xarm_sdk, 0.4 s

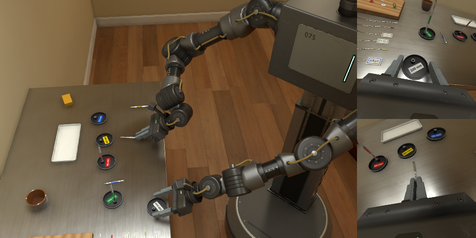R 494 -490 895, 49 -64 -60, -79 -61 0, 5. L 677 -223 900, 55 -66 -52, -77 -64 0, 66. Camera 1123 257 1961, -53 -46 -71, -65 76 -1
right.set_servo_cartesian([493.8, -490.4, 895.2, -179.9, -53.5, -52.7])
right.set_gripper_position(38)
left.set_servo_cartesian([677.2, -222.9, 900.4, -179.6, -59.0, -50.6])
left.set_gripper_position(509)

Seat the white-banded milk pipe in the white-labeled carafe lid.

right.set_servo_cartesian([494.8, -488.5, 899.0, -179.9, -53.1, -52.6])
right.set_gripper_position(0)
left.set_servo_cartesian([677.4, -223.3, 900.1, -179.7, -58.9, -50.5])
left.set_gripper_position(447)
